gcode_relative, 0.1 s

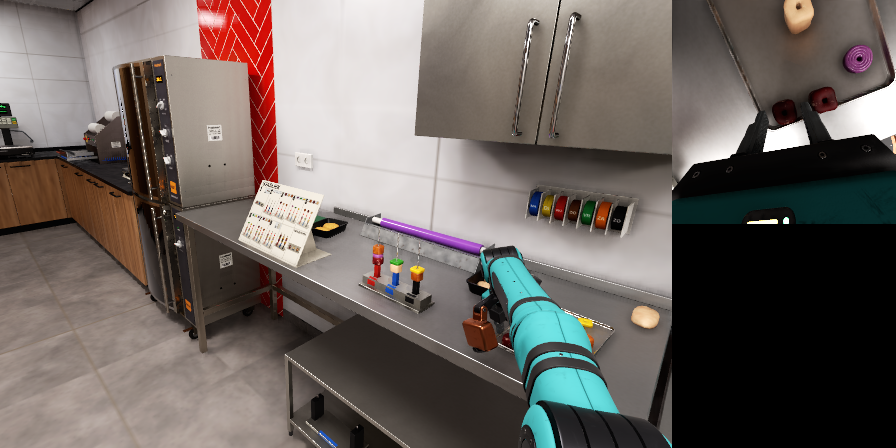R 439 267 40, 34 -3 -94, -7 -100 0, 46. Base. Camera -396 -180 602, 52 80 -31, 84 -55 1

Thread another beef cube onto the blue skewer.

G91 G1 X-0.1 Y0.0 Z-0.5
